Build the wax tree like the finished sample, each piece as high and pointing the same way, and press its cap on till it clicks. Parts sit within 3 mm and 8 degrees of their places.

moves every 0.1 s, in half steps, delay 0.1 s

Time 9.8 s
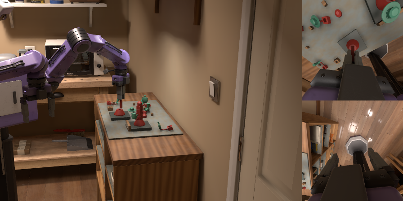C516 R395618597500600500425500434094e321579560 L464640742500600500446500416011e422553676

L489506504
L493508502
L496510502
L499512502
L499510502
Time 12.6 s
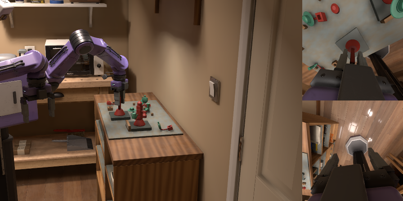C516 R395618597500600500425500434094e321579560 L462648742500600500445500416032e425555677

L500452500
L500420500e472478489
L505396507e468474493
L515386519500506500500e475476513
L534404540499510502500e496482541
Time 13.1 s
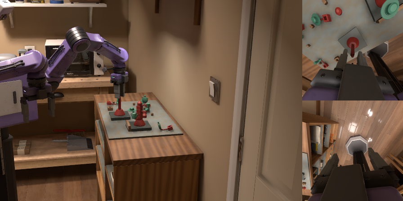C516 R395618597500600500425500434094e321579560 L462635742500600500445500416032e420552675

L558452570499514502500e529500573
L577502592499516502500e556520597
L584540601500518500500e566540609
L586554602500518500500e564552612
L583558600501520498500e557564614
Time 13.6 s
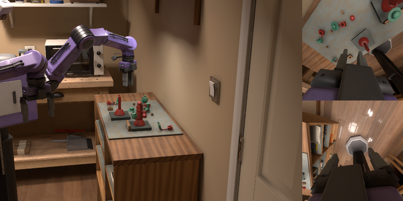C516 R395618597500600500425500434094e321579560 L474626757499600500437499422032e426553691

L583558597501520498500e550576616
L583560597501520498500e541590619
L580566594500518497500e532602621
L572576585500516497500
L555578567500512497500
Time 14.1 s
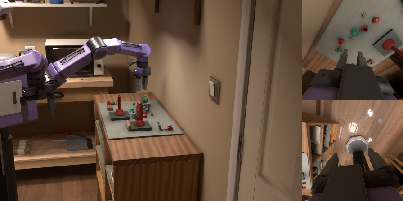C516 R395618597500600500425500434094e321579560 L493638778498600500426499433032e437570718

L534568540
L515550519503504497500
hold
L502510501
hold
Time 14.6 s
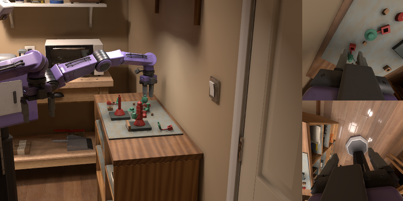C516 R395618597500600500425500434094e321579560 L500651788499600500422500437032e439587731

hold
hold
hold
hold
hold
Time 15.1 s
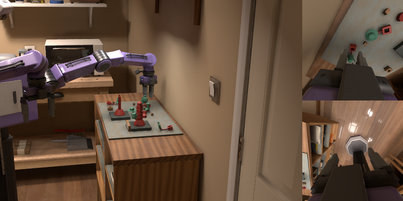C516 R395618597500600500425500434094e321579560 L501652788500600500422500437032e439587731

hold
L498514499
L497528500
L497546500500498500500
L499554502
L500550500
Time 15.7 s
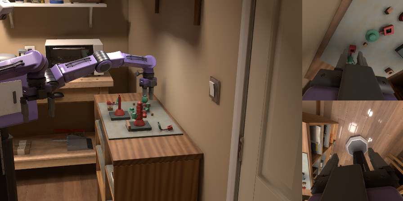C516 R395618597500600500425500434094e321579560 L500656788500600500422500437032e439588731

L500538500
L500522500
hold
hold
hold
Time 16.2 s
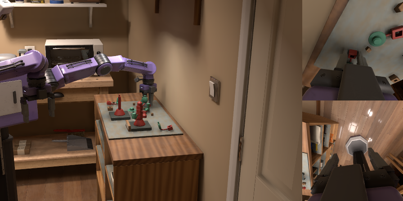C516 R395618597500600500425500434094e321579560 L500664788500600500423500437032e440591732

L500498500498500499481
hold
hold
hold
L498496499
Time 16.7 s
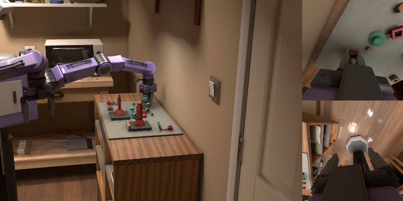C516 R395618597500600500425500434094e321579560 L500664788500600500423500437023e440591732

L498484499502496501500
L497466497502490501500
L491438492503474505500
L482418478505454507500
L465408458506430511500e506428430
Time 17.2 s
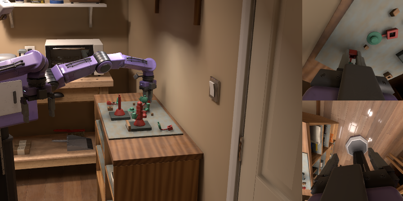C516 R395618597500600500425500434094e321579560 L500657787499600501429500429024e440588731

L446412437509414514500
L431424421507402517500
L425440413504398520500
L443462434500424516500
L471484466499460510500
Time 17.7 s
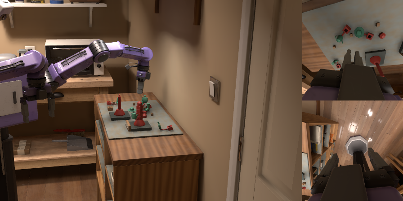C516 R395618596500600500425500434094e321579560 L487640772487599501490500400013e439571712

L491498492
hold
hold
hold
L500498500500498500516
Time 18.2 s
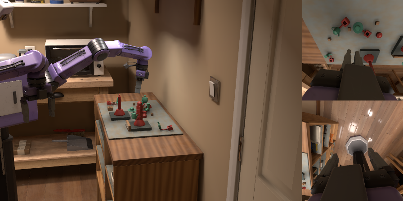C516 R395618597500600500425500434094e321579560 L485639770484599499500499400013e439569708

L506502508497490497500
L515506519493480496500
L531514535487458491500
L544520547479438484500
L552526553477420477500
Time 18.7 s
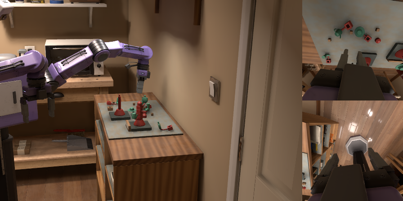C516 R395618597500600500425500434094e321579560 L489640774488599492517494402029e439571715

L555532556477414472500
L553540552481414470500
L547546544485422471500
L532544531490442478500
L517538517496464486500
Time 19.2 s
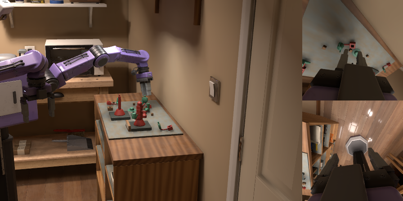C516 R395618597500600500425500434094e321579560 L500648785518596478567472432029e435581734

L506524508499482492500
hold
hold
L500498500
hold
hold
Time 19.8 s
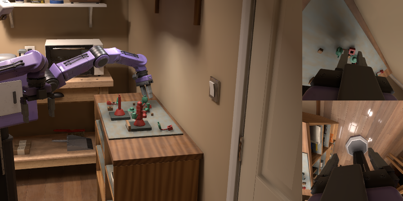C516 R395618597500600500425500434094e321579560 L501652786525595480573467440029e435582734

hold
L503512497500502500500
L507526492
L512544489500504500500e513530501
L516554488
L514550491
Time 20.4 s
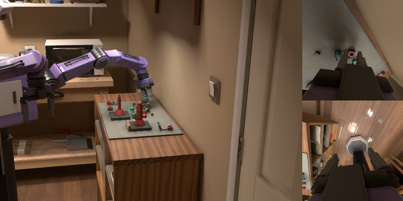C516 R395618597500600500425500434094e321579560 L503657785525595479572468439029e436584734

L509536492500502500500
L504518495
hold
hold
hold
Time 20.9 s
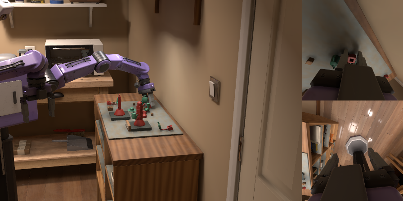C516 R395618597500600500425500434094e321579560 L504664784525595479572468438029e437589735

L500500500500500500484
hold
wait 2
L500496500500498500500
L498482499500496500500
L498460499502488501500
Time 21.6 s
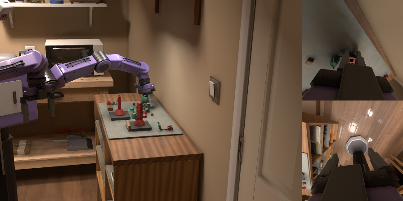C516 R395618597500600500425500434094e321579560 L504664784525595479572468438023e437589735

L488428495503470505500
L475400489505448510500
L450388472507424514500
L428392452507406519500e496398363
L404414431504394522500e490416342
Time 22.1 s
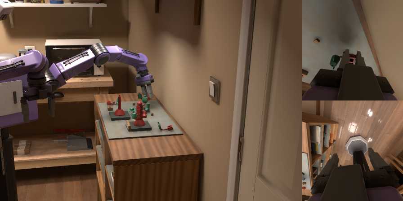C516 R395618597500600500425500434094e321579560 L501648782525596488588472461023e437574724

L388436415500390524500e484440339
L379456407496388523500e475458350
L379464401493388523500e467472365
L382466401490396520500e460478382
L389468405487406518500e455482399
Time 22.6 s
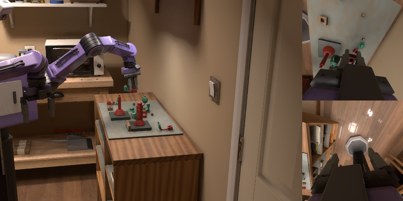C516 R395618597500600500425500434094e321579560 L477633764511599505591488540023e433560689

L410474421488428514500e460486425
L431482439491448511500
L453488459493468508500
L468492472496480505500
L483494485
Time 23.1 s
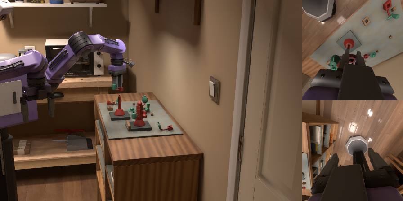C516 R395618597500600500425500434094e321579560 L458628748501600501558499581023e424557672

L492498493
hold
hold
L500500500
hold
hold
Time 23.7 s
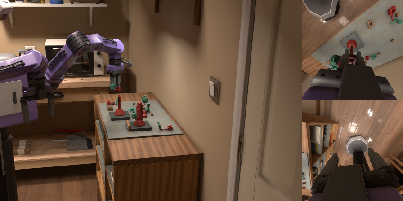C516 R395618597500600500425500434094e321579560 L456627746500600500555500583023e423556671

L501500498
L504504498498498499500
L507508495
L507510495
L508508494
L508508494498500499500
L507510495
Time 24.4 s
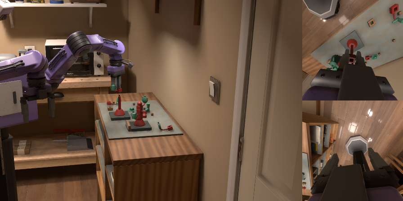C516 R395618597500600500425500434094e321579560 L457629745500600499554500584023e423557671

L504512498
L500512500
L499512502
L497514500
L498514499
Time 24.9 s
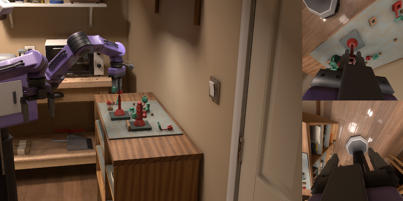C516 R395618597500600500425500434094e321579560 L458631745501600499554501584023e424557671

L500514500e508510497
L500512500
L500512500
L500514500
L500514500
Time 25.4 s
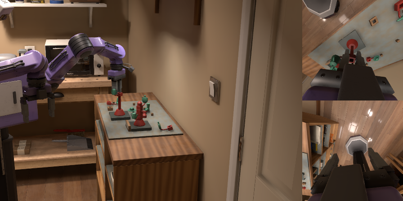C516 R395618597500600500425500434094e321579560 L458634745501600499554501584023e425559671

L499514502
L500512500
L498512499
L498512499
L498514499
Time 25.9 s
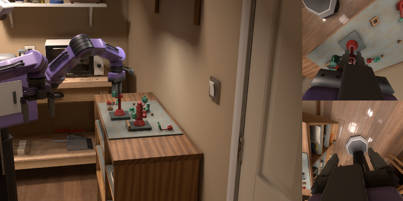C516 R395618597500600500425500434094e321579560 L458638745501600499554501584023e426559671

L499514502
L499514502
L500512500
L500512500
L500512500
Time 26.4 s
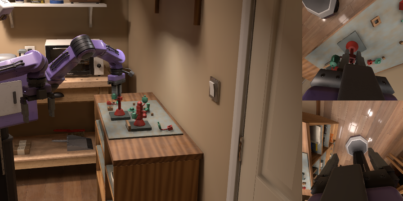C516 R395618597500600500425500434094e321579560 L458641745501600499554501584023e427560672

L500514500
L500514500
L500514500
L500512500
L498512499e507510495
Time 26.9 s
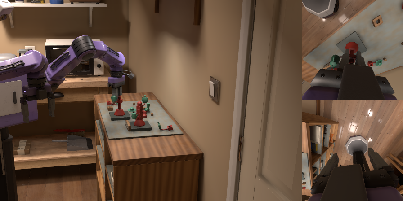C516 R395618597500600500425500434094e321579560 L458644745501600499554501584023e428561672

L498512499
L498514499
L500514500
L499514502
L499512502
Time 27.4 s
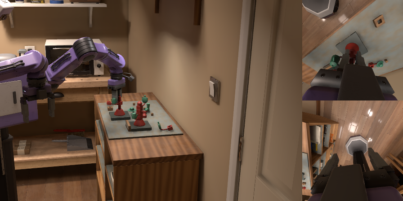C516 R395618597500600500425500434094e321579560 L458647745501600499554501584023e429563672

L500512500
L500514500
L500514500
L500514500
L500512500
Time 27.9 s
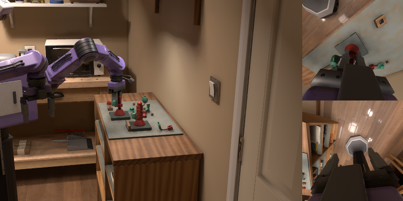C516 R395618597500600500425500434094e321579560 L458650745501600499554501584023e430564673

L498512499
L498512499
L498510499
L500506500
hold
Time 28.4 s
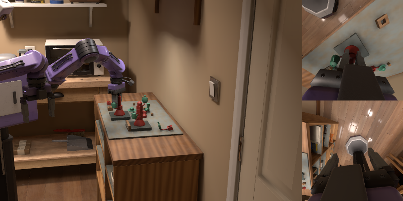C516 R395618597500600500425500434094e321579560 L458653745501600499554501584023e431564673

hold
L500500500501500498510
L500500500501500498507
hold
hold
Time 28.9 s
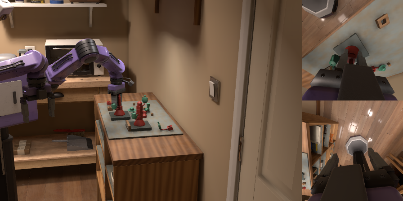C516 R395618597500600500425500434094e321579560 L458653745501600499554500584030e431564673

L500498500
L499486502
L500470500
L500438500e482482490
L498408499e472474486
L500384500500508500500e464466490
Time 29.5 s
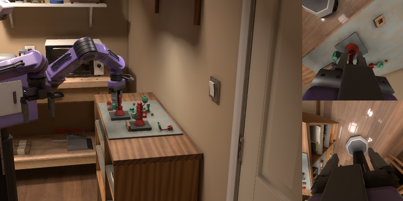C516 R395618597500600500425500434094e321579560 L458646745501600499554500584030e429563672

L504372501499518502500e460460500
L533398511499540502500e480468523
L570440524500564503500e509484548
L600498535502586501500e537506567
L614542537502600501500e551524575
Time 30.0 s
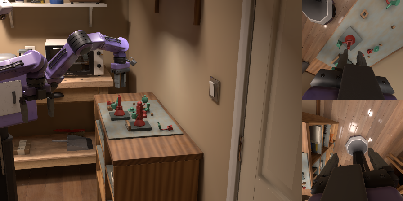C516 R394618596500600500425500434094e321579560 L465625747500600499576500566030e424556674

L613572535500604500500e557540574
L610582533501606498500e559550576
L597586529501596498500e553556570
L582588525500584497500e545558561
L556580518500562497500
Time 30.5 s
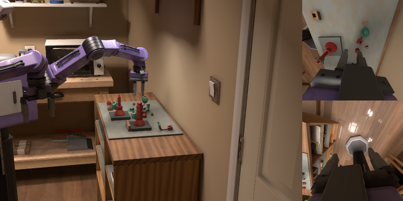C516 R395618597500600500425500434094e321579560 L489640754499600500600501494030e436564691

L532566509500540497500
L513542503
L503520500501508498500
L500504500501502498500
hold
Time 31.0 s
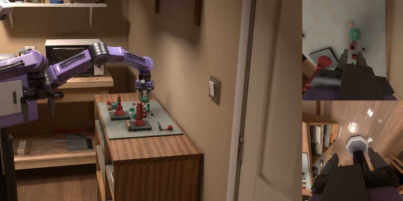C516 R395618597500600500425500434094e321579560 L495651756499600500596501471030e441572697

hold
hold
hold
L497512500
L497528500500498500500
L499548502500496500500
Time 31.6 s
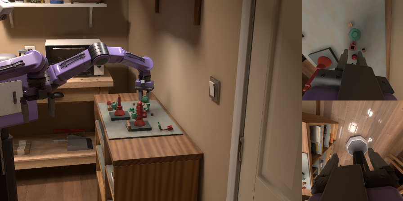C516 R395618597500600500425500434094e321579560 L495652756500600500596500471030e441572697

L502556501
L500552500
L500538500
L497520500
hold
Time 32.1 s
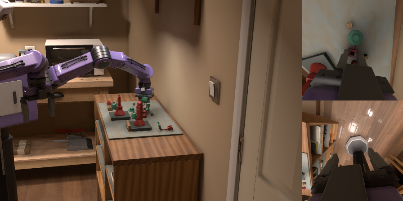C516 R395618597500600500425500434094e321579560 L495662756500600500596500472030e443576698

hold
hold
L501500498500500500483
hold
L500500500
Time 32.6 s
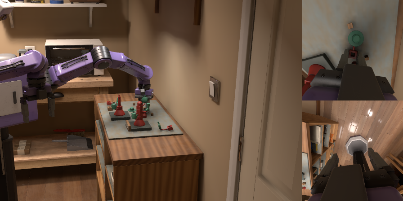C516 R395618597500600500425500434094e321579560 L495663756500600500596500472023e443576698

hold
L500496500
L500482500
L500462500501496498500e495488488
L494432498506478500500
L487406494511456499500
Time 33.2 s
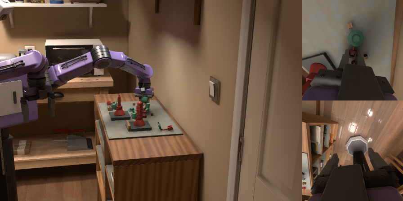C516 R395618597500600500425500434094e321579560 L495661756500600500596500473023e443575697

L469390486518430500500
L448388478523410501500e467466410
L423404467526398504500e465480397
L404424458526394510500e465494397
L394446454523400513500e466502409
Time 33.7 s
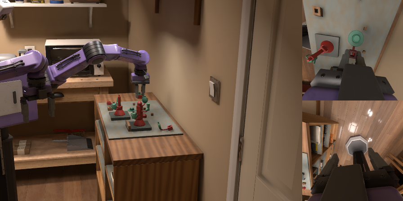C516 R395618597500600500425500434094e321579560 L487639753497599513597500526023e437568682

L394460454521408516500e470504425
L410474463514428515500e477504448
L430482470508448512500
L451488480503468508500
L467492487502480507500
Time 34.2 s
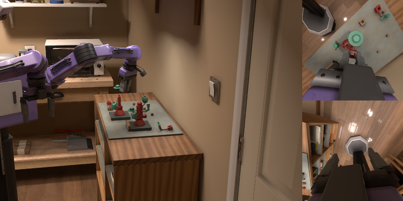C516 R395618597500600500425500434094e321579560 L466629744477595519562499578023e430568666

L480494493
hold
L498500499500498500500
hold
hold
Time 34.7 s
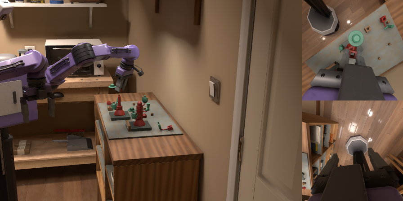C516 R395618597500600500425500434094e321579560 L462628742473595517555500584023e429567664

hold
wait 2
L498506499
L498510499
L498512499
L498512499
